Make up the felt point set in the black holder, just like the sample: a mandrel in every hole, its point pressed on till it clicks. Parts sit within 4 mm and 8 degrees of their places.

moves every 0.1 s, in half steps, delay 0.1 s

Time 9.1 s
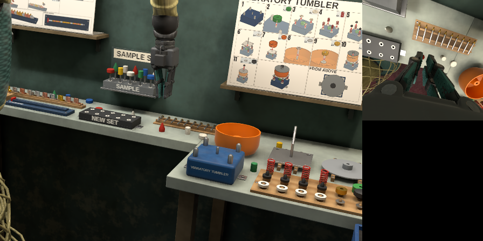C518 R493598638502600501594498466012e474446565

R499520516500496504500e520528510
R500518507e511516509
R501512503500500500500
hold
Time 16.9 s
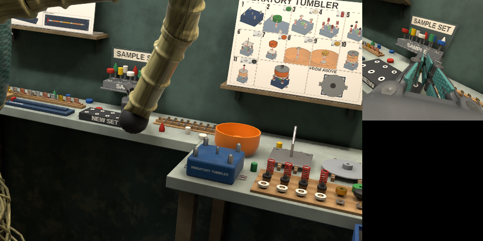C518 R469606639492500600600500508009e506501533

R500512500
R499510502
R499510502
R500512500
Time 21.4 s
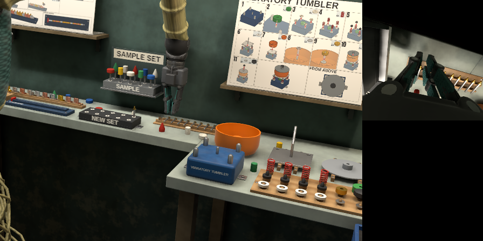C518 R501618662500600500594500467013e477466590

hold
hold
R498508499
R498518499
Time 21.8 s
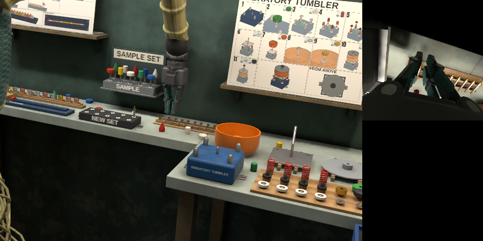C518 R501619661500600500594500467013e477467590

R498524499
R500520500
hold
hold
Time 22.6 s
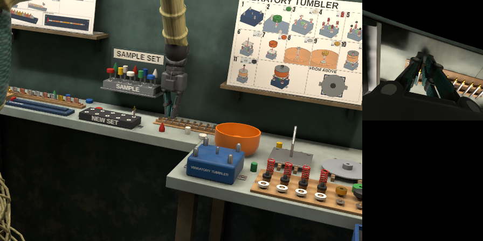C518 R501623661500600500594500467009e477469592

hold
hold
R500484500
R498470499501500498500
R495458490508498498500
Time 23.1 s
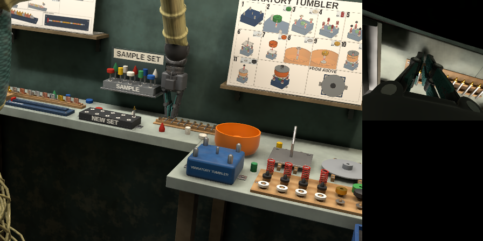C518 R501620661500600501594500467009e477467591

R489456476518496497500
R485450464528494497500
R480450457535492496500
R475450458538492496500
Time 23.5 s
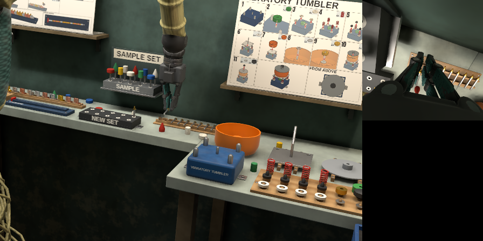C518 R498611656503599516596502471009e476455576

R470456462538492496500
R464464470538492496500
R457472478537492497500
R451478483537492497500
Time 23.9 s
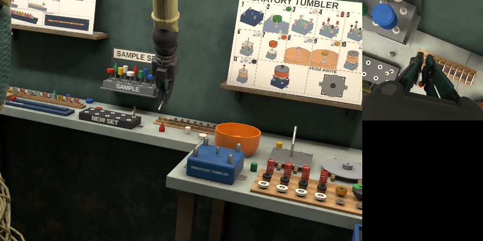C518 R491602648504590544597506478009e476447561

R446484487538492496500e498490480
R444488491538492496500
R442490494538492496500
R445490493539492494500
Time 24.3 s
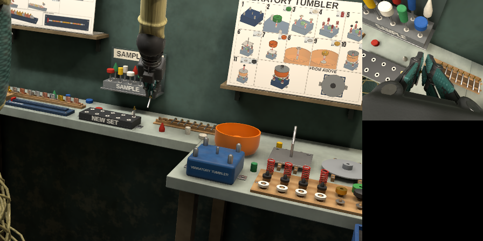C518 R480598645503574567599509486009e477446557

R446490492539492494500
R445490493538492496500
R448492493538492496500
R457496494538492496500
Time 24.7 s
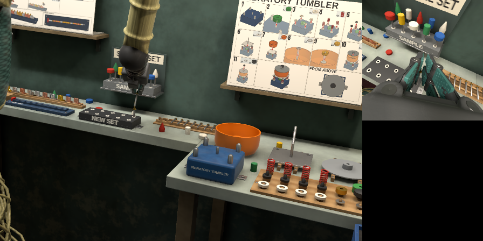C518 R468596644501552585600508494009e485456552

R464502496539490494500
R475508498541490495500
R482512498540492497500
R489516498538492496500
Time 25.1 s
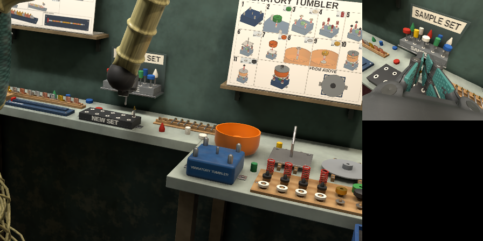C518 R461596643497526597600505502009e497476545

R494518498535492494500
R498520499527494496500
R498520499520496498500
R497520501
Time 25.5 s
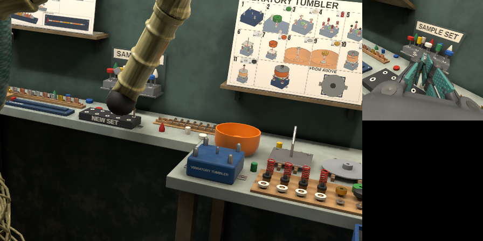C518 R460599642493503600600501507009e504493542

R497520501506498499500
R499512502
hold
hold
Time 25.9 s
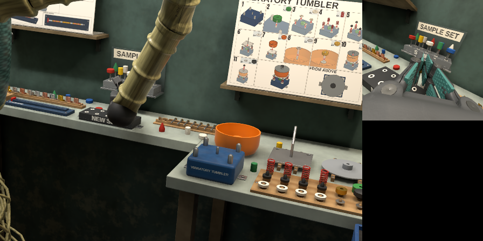C518 R460602642491499600600500509009e505497543

hold
hold
R500502500
R500504500
R498508499
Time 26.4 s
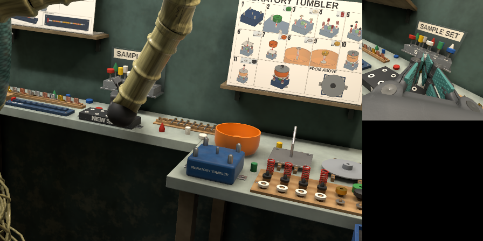C518 R460603642491499600600500509009e505498543

R497510501
R497510501
R500510500
R500510500
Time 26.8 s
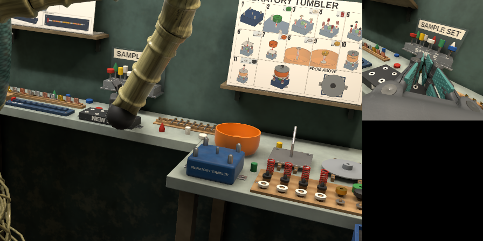C518 R459605642491499600600500509009e505500544

R500510500
R500510500
R500510500
R500510500
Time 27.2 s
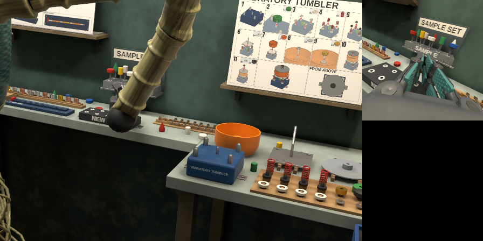C518 R459607642491499600600500509009e505502544

R499510502
R499510502
R500510500
R500508500
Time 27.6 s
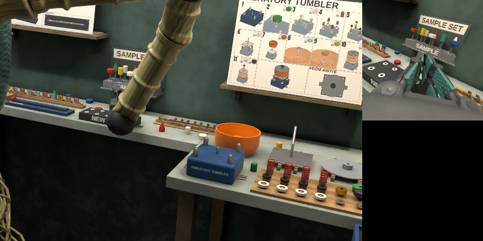C518 R459609642491499600600500509009e506504545

hold
R500502500
hold
hold
R500500500500500500510
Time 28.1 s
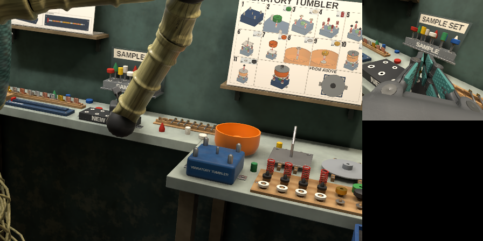C518 R459610642491499600600500509009e506505545

R500500500498500499504
R499498497
R500492486
R502486475497502501500
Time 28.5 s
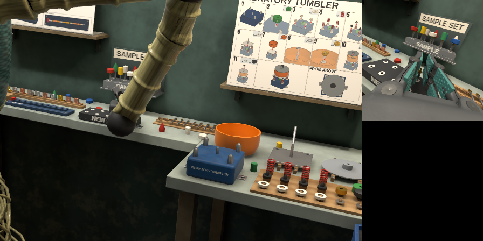C518 R460610641491500600600500509013e506504544

R507486471486504503500
R509488475476504504500
R509490478469506504500
R511492479465506504500
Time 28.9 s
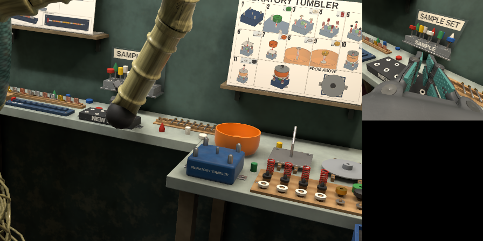C518 R462607635495515599600503505013e503491541

R514490478464506505500
R517492480463508505500
R522494488462508504500
R525498497462508504500
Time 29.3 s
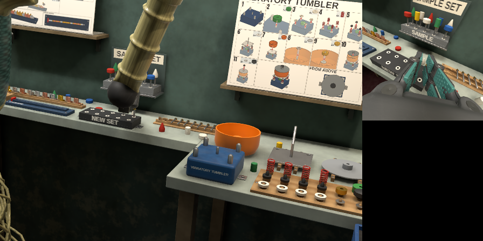C518 R465606630499541591600507498013e495470545

R532500506461508506500
R536504514459508505500
R543506522460508503500
R546508532462508504500
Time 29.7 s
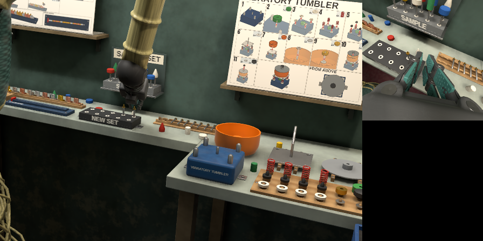C518 R473607633502565576599509490013e483454556

R549512538461508506500
R551514539461508506500
R553514540462508504500
R551512542462508504500
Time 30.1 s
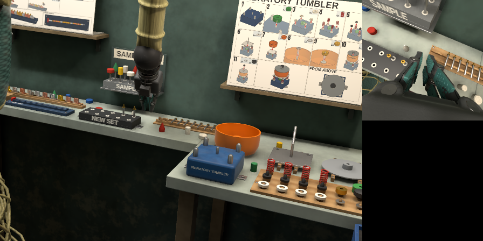C518 R484610641503584555598509482013e477450566

R551512542462508504500
R553512540462508504500
R553514540462508504500
R553512540462508504500
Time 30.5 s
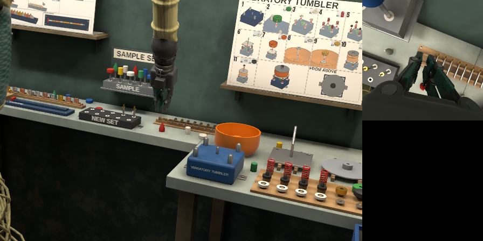C518 R496612650502596529596506474013e479456571

R548512540465506504500
R546512536467506503500
R535514527473506502500
R523514519483504501500
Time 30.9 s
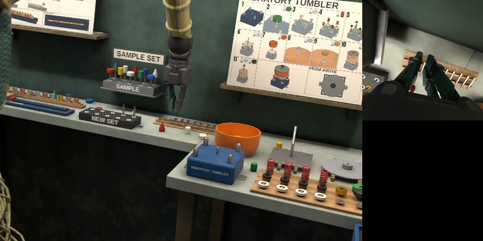C518 R505615658500600505595501468013e480465582

R511516512490502501500
R505514503
R500510500
R500504500
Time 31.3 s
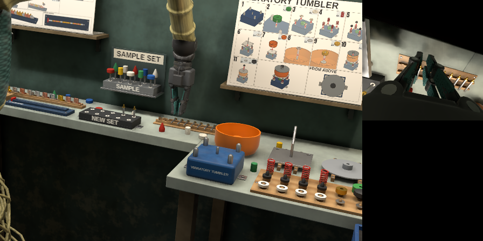C518 R507618659500600500594500467013e481469586

hold
hold
hold
R498508499
R497518501
